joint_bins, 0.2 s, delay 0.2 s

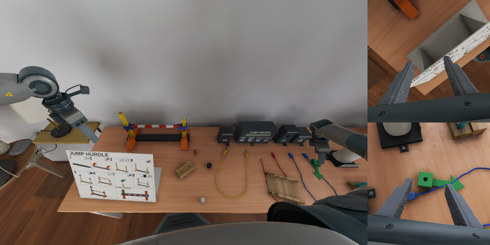R joints 23 74 -47 61 -125 74 115, 348 -890 85, -28 -45 -84, -85 52 1, 67. L joints 107 62 -108 120 -85 84 13, 505 345 349, 0 1 -100, -68 -73 -1, 60. Torso joints 826. Base. Head -9 48. Camera 132 -13 790, 66 -10 -75, -15 -99 0

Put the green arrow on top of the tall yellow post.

128 128 128 127 128 128 128 134 128 128 128 128 128 128 128 120 128 128 128 128 128 128
